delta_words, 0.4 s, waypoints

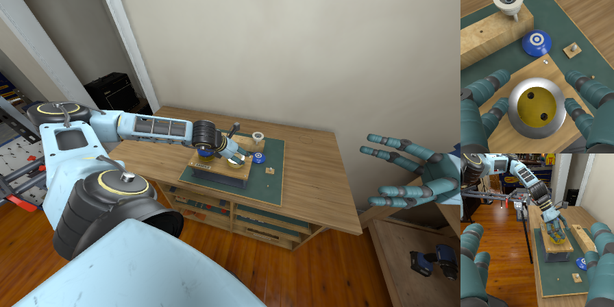R 288 240 188, -91 16 38, 38 -8 92, 112, tips 19 -66 131, 19 66 131, -19 66 131, -19 -66 131. L 33 456 432, 50 77 40, 65 -2 -76, 58, tips 19 37 131, 19 -37 131, -19 -40 131, -19 39 131. Camera 610, 0 73 69, 100 0 0

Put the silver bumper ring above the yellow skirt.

R right 0 tipaway 0 L right 0 tipaway 0 open 29t500514500i500485500m500523499r500477499
